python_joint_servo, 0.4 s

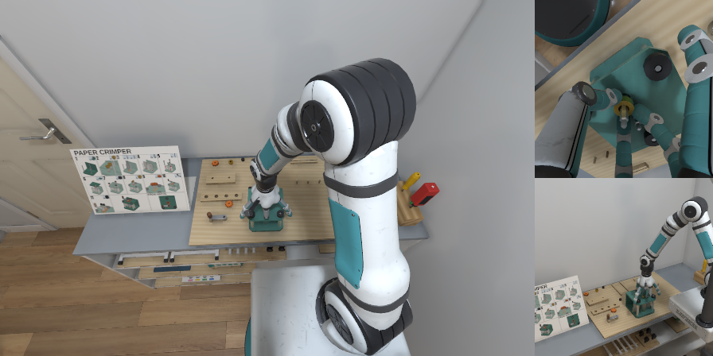R joints -25 24 128 -1 28 26, 426 171 150, 1 -1 -100, 100 0 1, 19, tips 0 -17 146, 89 -29 145, 11 14 146, -11 14 146, -89 -29 146. Torso joints 768. Base. Camera 15 185 905, 59 -3 -81, -5 -100 0
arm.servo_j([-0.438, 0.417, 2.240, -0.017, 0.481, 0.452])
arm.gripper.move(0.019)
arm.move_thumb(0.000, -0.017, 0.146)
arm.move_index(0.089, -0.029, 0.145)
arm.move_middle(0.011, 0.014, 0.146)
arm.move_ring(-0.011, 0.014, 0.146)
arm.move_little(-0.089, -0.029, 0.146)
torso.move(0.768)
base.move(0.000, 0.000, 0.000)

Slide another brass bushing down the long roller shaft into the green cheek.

arm.servo_j([-0.439, 0.440, 2.238, -0.018, 0.459, 0.453])
arm.gripper.move(0.004)
arm.move_thumb(0.000, -0.009, 0.142)
arm.move_index(0.090, -0.029, 0.145)
arm.move_middle(0.006, 0.007, 0.142)
arm.move_ring(-0.006, 0.008, 0.143)
